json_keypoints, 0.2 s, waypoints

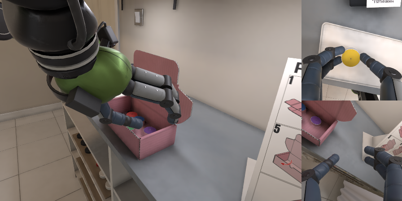R 428 -199 173, 75 -5 -66, 44 -71 55, 50, tips 0 -34 145, 12 33 147, -12 33 146. L 591 427 86, 21 3 -98, 16 -99 0, 31, tips 0 24 146, 12 -22 147, -12 -25 147. Base. Camera 277 -385 313, 56 71 -42, 80 -60 5
{"right": {"points": [338.0, -192.5, 253.0, 412.2, -174.3, 154.0, 443.0, -223.8, 192.7], "thumb": [0.0, -34.0, 145.2], "index": [11.5, 32.9, 146.6], "middle": [-11.5, 33.1, 146.2]}, "left": {"points": [566.5, 422.8, 203.5, 595.5, 401.8, 86.3, 587.4, 451.7, 86.2], "thumb": [0.0, 24.1, 145.6], "index": [11.5, -21.8, 146.6], "middle": [-11.5, -25.3, 146.5]}, "base": [0.0, 0.0, 0.000]}

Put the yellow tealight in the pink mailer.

{"right": {"points": [337.7, -192.6, 253.0, 411.9, -174.5, 154.0, 442.7, -224.1, 192.9], "thumb": [0.0, -34.2, 145.2], "index": [11.5, 33.0, 146.5], "middle": [-11.5, 33.2, 146.1]}, "left": {"points": [566.2, 423.4, 203.9, 594.1, 409.9, 86.6, 588.4, 444.8, 86.6], "thumb": [0.0, 18.1, 144.4], "index": [11.5, -16.7, 145.5], "middle": [-11.5, -19.3, 145.1]}}
